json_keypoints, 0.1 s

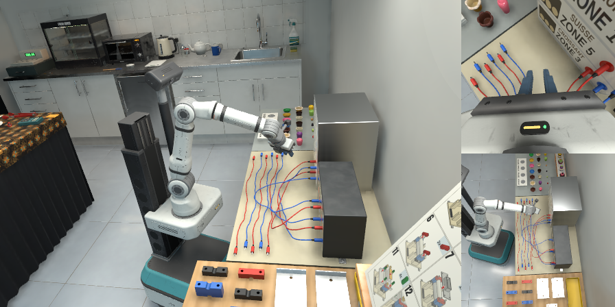R 533 252 107, 14 55 -82, 97 -25 0, 21. Base. Camera 998 -1059 909, -45 75 -49, 88 46 -11
{"arm": {"points": [515.4, 185.9, 205.3, 512.8, 257.3, 106.7, 552.7, 246.8, 106.7]}, "base": [0.0, 0.0, 0.000]}

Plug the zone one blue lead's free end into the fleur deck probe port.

{"arm": {"points": [500.9, 225.4, 186.1, 486.1, 295.7, 87.8, 527.2, 292.1, 87.7]}}
